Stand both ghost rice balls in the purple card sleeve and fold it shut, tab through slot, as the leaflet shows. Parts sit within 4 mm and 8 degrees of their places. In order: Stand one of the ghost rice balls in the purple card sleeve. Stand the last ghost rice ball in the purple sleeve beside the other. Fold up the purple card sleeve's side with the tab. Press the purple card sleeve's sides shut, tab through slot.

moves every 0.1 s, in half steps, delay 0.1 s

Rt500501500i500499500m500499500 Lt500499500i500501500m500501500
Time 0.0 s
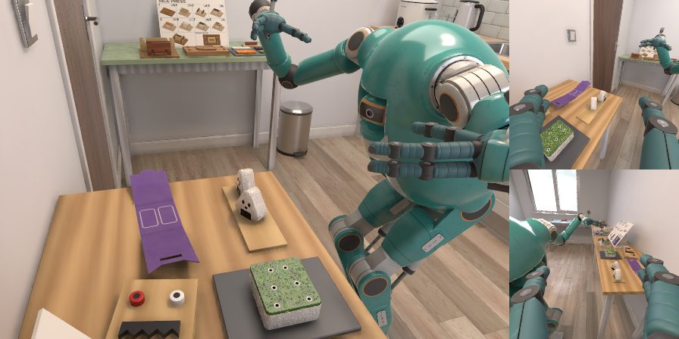C529 R520539501522516404404489476126t500425646i512574647m488574647e539589590 L550548357425518564566504575126t500575645i512426647m488426647e633591354

R496502496500498504500t500509500i500491500m500491500 L496504502500500498500t500491500i500509500m500509500
R489508487501498508500t500512500i500488500m500488500 L490512505498502494500t500488500i500512500m500512500
R476516472505494516500t500511500i500489500m500489500 L479524513497504488500t500489500i500511500m500511500
R463522460506490526500t500508499i500490499m500490499 L469536518495506482500t500492500i500511500m500511500
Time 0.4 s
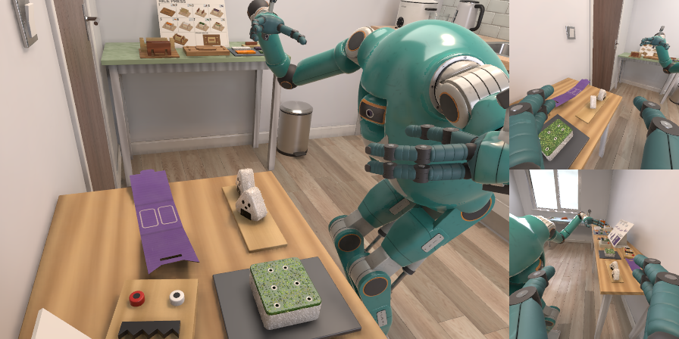C529 R518540499523518404405485474111t500435646i512563647m488563647e538589589 L549550358427521565567502575112t500565646i512436647m488436647e633591354

R453526451508490531500t500506500i500489500m500489500 L463544522493508480500t500493500i500511500m500511500
R449528447508490533500t500506500i500489500m500489500 L460548524491510477500t500494500i500511500m500511500
R447528447510488535500t500506500i500490500m500490500 L458548527492512475500t500494500i500511500m500511500
R445528446510488535500t500507500i500496500m500496500 L458548531492512475500t500494500i500511500m500511500
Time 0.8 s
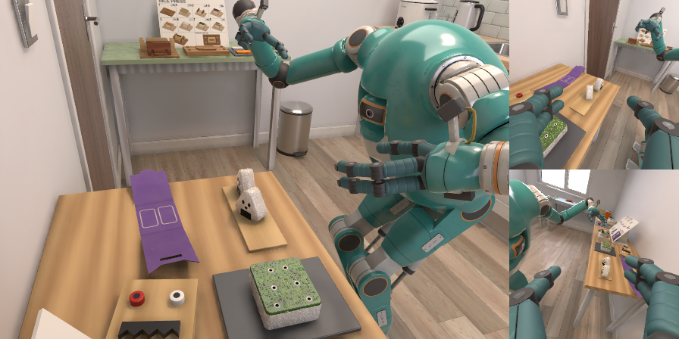C529 R508546488526529408413465465091t500443646i512551647m488551647e529586580 L541560363436535568571495570091t500557646i512449647m488449647e631587351

R443530446510488533500t500508500i500497500m500497500 L460546535491514477500t500493500i500511500m500511500
R443530446512488533500t500501500i500497500m500497500 L460542537491516479500t500492500i500511500m500511500
R443530448512488533500t500511500i500487499m500487499 L457532541489518479500t500491500i500510500m500510500
R441532448512488533500t500503500i500499500m500499500 L453524547487518481500t500491500i500505500m500505500
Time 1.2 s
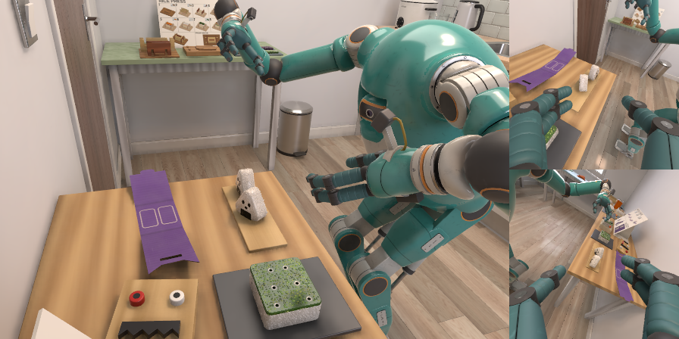C529 R496553477526543414428449453080t500449646i512546647m488546647e520580568 L533570371451550572577487562070t500548646i512462647m488462647e624581346

R439534448512488533500t500507500i500496500m500496500 L451518553485516483500t500491500i500504500m500504500e448438475
R439534448514488533500t500498499i500506500m500506500 L450514555483512483500t500491500
R441534448514488535500i500504500m500504500 L452512555479508485500t500497499i500505499m500505499
R439536450512490535500t500498500 L455512551477502486500t500487497i500512497m500512497
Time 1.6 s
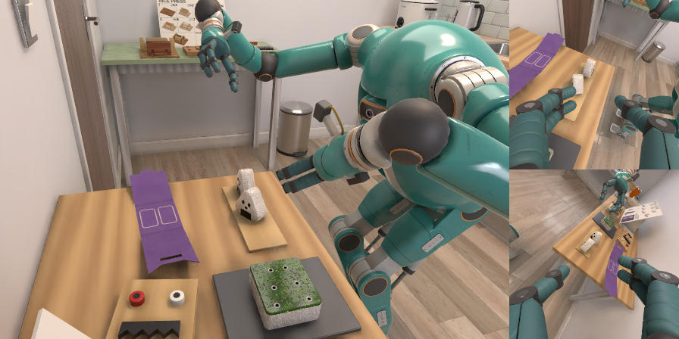C529 R482561466523557421448439441072t500454646i512543647m488543647e513573555 L522574383467564569582483555054t500538646i512466647m488466647e612568341

R439540452512490533500t500499500 L457514547475498488500t500495499i500503499m500503499
R441540454514490533500 L461514542475494490500t500499501i500497501m500497501
R443540456514490535500 L468516534474492494500t500503501
R444538460512492535500 L474520526476490496500
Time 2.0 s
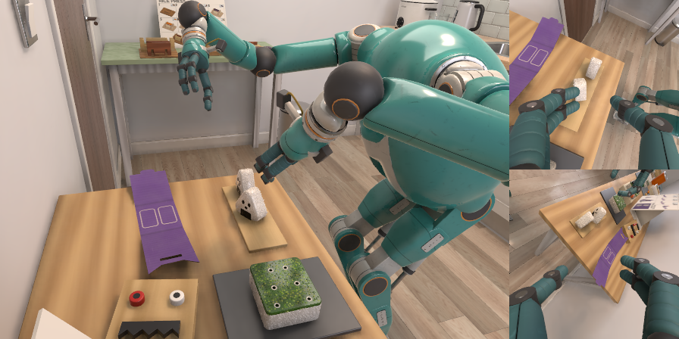C529 R469570456514569429469435431076t500453645i512546647m488546647e509566543 L514578393472579555579486559046t500533645i512470646m488470646e601550340

R446538464512492533500 L479522523476488498500i500498500m500498500e471452508
R448540465512492533500 L481524517476486500500
R450540465514492535500 L481526513476486500500
R452538469514492535500 L485526511478488501500
